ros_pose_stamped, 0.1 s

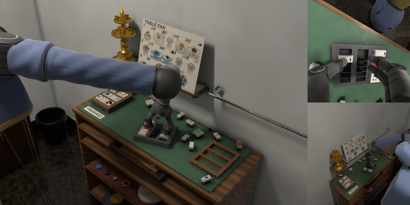R 702 -397 90, -6 16 -98, -33 93 18, 58, tips 0 -45 178, 15 36 178, -15 36 178. Base. Camera -388 -1335 1238, 62 55 -56, 66 -75 -1
pose: {position: {x: 0.7023, y: -0.3975, z: 0.0900}, orientation: {x: 0.171, y: -0.981, z: -0.087, w: 0.018}}
gripper: {position: 0.0583}
thumb: {thumb_x: 0.0000, thumb_y: -0.0446, thumb_z: 0.1785}
index: {index_x: 0.0152, index_y: 0.0360, index_z: 0.1783}
middle: {middle_x: -0.0152, middle_y: 0.0363, middle_z: 0.1783}
base: {forward: 0.0000, left: 0.0000, turn_left: 0.000}

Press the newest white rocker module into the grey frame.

pose: {position: {x: 0.7032, y: -0.3994, z: 0.0963}, orientation: {x: 0.173, y: -0.981, z: -0.088, w: 0.018}}
gripper: {position: 0.0634}
thumb: {thumb_x: 0.0000, thumb_y: -0.0443, thumb_z: 0.1769}
index: {index_x: 0.0152, index_y: 0.0420, index_z: 0.1783}
middle: {middle_x: -0.0152, middle_y: 0.0423, middle_z: 0.1783}
base: {forward: 0.0000, left: -0.0001, turn_left: 0.000}
